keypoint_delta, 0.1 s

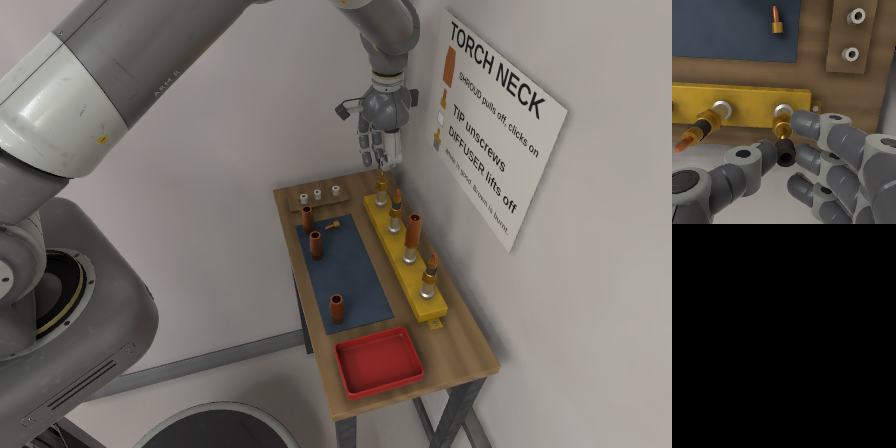R 83 584 743, 0 100 0, -27 0 96, 12, tips 0 -17 175, 30 13 177, 0 18 179, -30 15 177. Base. Camera 1611, -2 73 69, 100 3 0

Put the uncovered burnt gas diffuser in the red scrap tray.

R501454483496500512502500488t500505498i500501500m500493498r500500500 B500500500
